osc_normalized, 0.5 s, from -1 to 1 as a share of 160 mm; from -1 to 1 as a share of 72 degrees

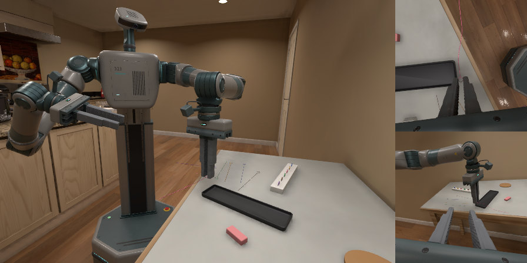R 598 -22 193, 20 94 -29, 92 -28 -29, 36. L 733 239 53, 1 1 -100, -79 -62 -2, 11. Camera 1265 58 304, -94 26 -22, 26 97 2

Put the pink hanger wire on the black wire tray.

[0.000, 0.001, 0.000, 0.000, 0.000, 0.000, 0.44, 0.078, 0.030, -0.001, -0.002, 0.004, 0.362, 0.84]
